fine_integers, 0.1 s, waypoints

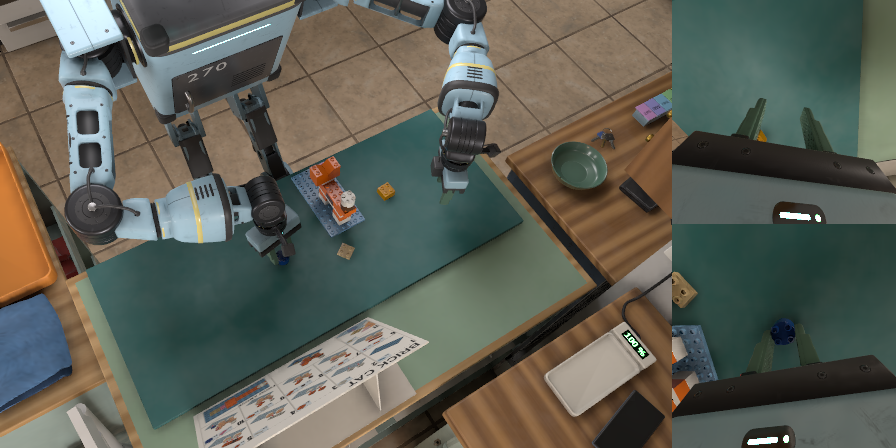R 476 -77 837, 16 5 -99, 19 -98 -2, 30. L 542 319 895, 0 0 -100, 86 -50 -1, 49. Base. Camera 981 -294 2019, -38 27 -88, 51 86 4
47647,-7723,83665,-30841,-3001,-2536,2980,54192,31914,89470,-27172,-15648,15,4885,0,0,0

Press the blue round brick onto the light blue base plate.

46298,-7374,85464,-30884,-2989,-2477,1832,54188,31913,89491,-27175,-15649,11,4885,-63,42,-2
